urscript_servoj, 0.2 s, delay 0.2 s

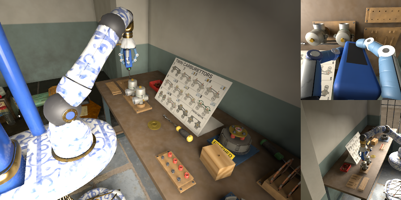R joints -17 44 51 63 -33 86 3, 465 375 1084, 1 0 -100, 53 85 0, 37, tips 0 -23 143, 34 1 144, -15 18 143. Torso joints 536. Base. Camera 83 -530 1410, 44 73 -52, 86 -50 2
servoj([-0.2990, 0.7599, 0.8894, 1.1054, -0.5746, 1.5077, 0.0539])
rq_move(189)
set_thumb([0.000, -0.023, 0.143])
set_index([0.034, 0.001, 0.144])
set_middle([-0.015, 0.018, 0.143])
set_torso([0.536])
set_base([0.000, 0.000, 0.0000])

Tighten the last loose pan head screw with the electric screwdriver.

servoj([-0.2987, 0.7697, 0.8835, 1.1196, -0.5772, 1.4873, 0.0571])
rq_move(216)
set_thumb([0.000, -0.002, 0.132])
set_index([-0.011, -0.006, 0.121])
set_middle([0.011, -0.006, 0.122])
set_base([0.000, 0.000, -0.0002])
